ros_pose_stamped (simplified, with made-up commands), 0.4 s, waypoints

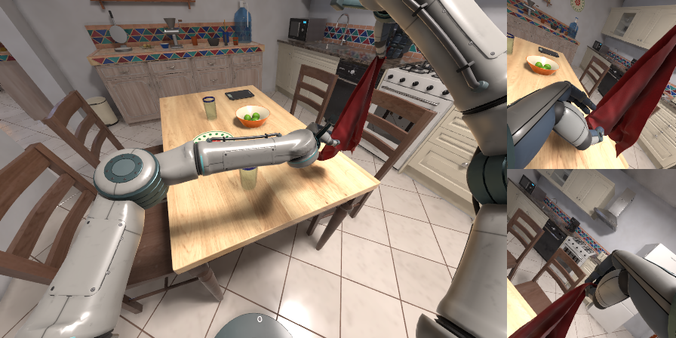R 624 -344 461, 29 -34 -89, 57 -69 45, 0, tips 15 46 119, 21 57 122, 4 55 122, -13 52 120, -28 54 107. L 595 -275 234, 20 -88 -42, -97 -22 -1, 35, tips 15 -23 122, 21 -72 123, 4 -74 123, -13 -72 120, -28 -73 108. Camera 133 -3 540, 73 -3 -69, -4 -100 0
right_pose: {position: {x: 0.6242, y: -0.3435, z: 0.4610}, orientation: {x: 0.915, y: 0.330, z: 0.083, w: 0.217}}
right_gripper: {position: 0.0000}
right_thumb: {thumb_x: 0.0153, thumb_y: 0.0457, thumb_z: 0.1187}
right_index: {index_x: 0.0207, index_y: 0.0574, index_z: 0.1216}
right_middle: {middle_x: 0.0038, middle_y: 0.0546, middle_z: 0.1216}
right_ring: {ring_x: -0.0127, ring_y: 0.0516, ring_z: 0.1196}
right_little: {little_x: -0.0279, little_y: 0.0536, little_z: 0.1070}
left_pose: {position: {x: 0.5951, y: -0.2748, z: 0.2343}, orientation: {x: 0.658, y: -0.526, z: 0.423, w: 0.334}}
left_gripper: {position: 0.0353}
left_thumb: {thumb_x: 0.0152, thumb_y: -0.0226, thumb_z: 0.1216}
left_index: {index_x: 0.0211, index_y: -0.0724, index_z: 0.1231}
left_middle: {middle_x: 0.0041, middle_y: -0.0735, middle_z: 0.1227}
left_ring: {ring_x: -0.0125, ring_y: -0.0719, ring_z: 0.1198}
left_little: {little_x: -0.0276, little_y: -0.0735, little_z: 0.1078}

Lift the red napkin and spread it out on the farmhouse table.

right_pose: {position: {x: 0.6240, y: -0.3437, z: 0.4609}, orientation: {x: 0.915, y: 0.330, z: 0.083, w: 0.217}}
right_thumb: {thumb_x: 0.0170, thumb_y: 0.0519, thumb_z: 0.1162}
right_index: {index_x: 0.0205, index_y: 0.0491, index_z: 0.1191}
right_middle: {middle_x: 0.0038, middle_y: 0.0546, middle_z: 0.1213}
right_ring: {ring_x: -0.0127, ring_y: 0.0522, ring_z: 0.1196}
right_little: {little_x: -0.0278, little_y: 0.0535, little_z: 0.1073}
left_pose: {position: {x: 0.5961, y: -0.2823, z: 0.2353}, orientation: {x: 0.658, y: -0.526, z: 0.423, w: 0.334}}
left_gripper: {position: 0.0265}
left_thumb: {thumb_x: 0.0152, thumb_y: -0.0267, thumb_z: 0.1220}
left_index: {index_x: 0.0211, index_y: -0.0675, index_z: 0.1226}
left_middle: {middle_x: 0.0041, middle_y: -0.0687, middle_z: 0.1226}
left_ring: {ring_x: -0.0126, ring_y: -0.0686, ring_z: 0.1198}
left_little: {little_x: -0.0276, little_y: -0.0707, little_z: 0.1075}
